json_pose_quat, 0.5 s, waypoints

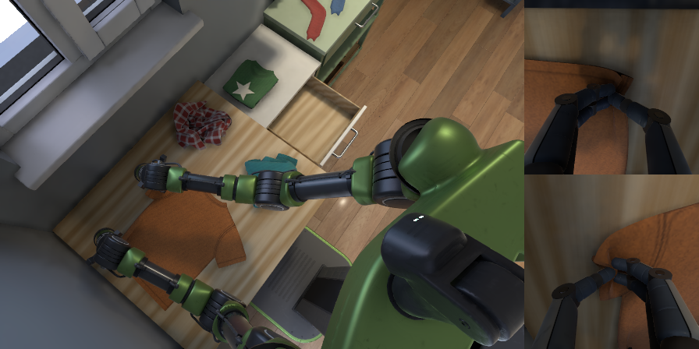R 662 79 774, 0 0 -100, -99 -15 0, 0, tips 0 -4 139, 12 8 143, -12 8 143. L 610 323 776, -1 12 -99, 100 -8 -2, 0, tips 0 3 139, 12 -4 142, -12 -8 144. Base. Camera 210 106 1918, 15 -24 -96, -79 -61 3
{"right": {"position": [0.662, 0.079, 0.774], "rotation": [0.000, -0.759, 0.651, -0.001], "gripper": 0.000, "thumb": [0.000, -0.004, 0.139], "index": [0.012, 0.008, 0.143], "middle": [-0.012, 0.008, 0.143]}, "left": {"position": [0.610, 0.323, 0.776], "rotation": [0.047, -0.735, -0.675, -0.039], "gripper": 0.000, "thumb": [0.000, 0.003, 0.139], "index": [0.012, -0.004, 0.142], "middle": [-0.012, -0.008, 0.144]}, "base": [0.000, 0.000, 0.000]}

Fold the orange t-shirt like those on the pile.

{"right": {"position": [0.657, 0.078, 0.771], "rotation": [-0.001, -0.759, 0.651, -0.001], "thumb": [0.000, 0.009, 0.133], "index": [0.012, -0.004, 0.138], "middle": [-0.012, -0.004, 0.138]}, "left": {"position": [0.605, 0.323, 0.773], "rotation": [0.048, -0.735, -0.675, -0.038], "thumb": [0.000, -0.008, 0.133], "index": [0.012, 0.006, 0.138], "middle": [-0.012, 0.005, 0.138]}}
